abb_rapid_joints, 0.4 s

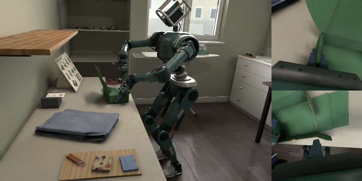R joints 76 43 -93 113 75 -73 70, 409 -120 103, 6 15 -99, 3 -99 -15, 0. L joints 62 30 -98 99 18 -70 92, 516 98 26, 66 2 -76, 3 -100 -1, 9. Torso joints 378. Base. Camera 856 1467 600, -32 -89 -33, -95 32 4
T_ROB_R: MoveAbsJ [76.0,43.2,-93.4,113.0,74.9,-72.6,69.9], vmax, fine, tool0;
T_ROB_R: g_MoveTo 0.0;
T_ROB_L: MoveAbsJ [61.6,29.6,-98.2,99.4,17.8,-69.6,91.6], vmax, fine, tool0;
T_ROB_L: g_MoveTo 8.9;
Set_torso [378.4];
Set_base [0.0,0.0,0.0];

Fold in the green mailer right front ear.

T_ROB_R: MoveAbsJ [71.4,45.7,-97.6,111.1,71.1,-67.3,66.9], vmax, fine, tool0;
T_ROB_L: MoveAbsJ [60.5,29.4,-98.9,98.8,14.4,-69.4,93.3], vmax, fine, tool0;
T_ROB_L: g_MoveTo 4.1;
